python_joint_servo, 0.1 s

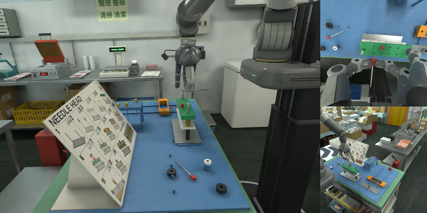R joints -70 22 -60 130 -139 -49 -89, 436 106 227, 0 -1 -100, 3 -100 1, 6, tips 0 -17 157, 30 96 176, 0 12 160, -30 94 176. Torso joints 884. Base. Camera 541 902 458, 1 -94 -35, -100 0 -3
arm.servo_j([-1.226, 0.380, -1.053, 2.273, -2.424, -0.856, -1.554])
arm.gripper.move(0.006)
arm.move_thumb(0.000, -0.017, 0.157)
arm.move_index(0.030, 0.096, 0.176)
arm.move_middle(0.000, 0.012, 0.160)
arm.move_ring(-0.030, 0.094, 0.176)
torso.move(0.884)
base.move(0.000, 0.000, 0.000)

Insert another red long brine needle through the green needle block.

arm.servo_j([-1.251, 0.391, -1.091, 2.275, -2.401, -0.870, -1.417])
arm.gripper.move(0.000)
arm.move_thumb(0.000, -0.013, 0.156)
arm.move_index(0.030, 0.095, 0.176)
arm.move_middle(0.000, 0.006, 0.157)
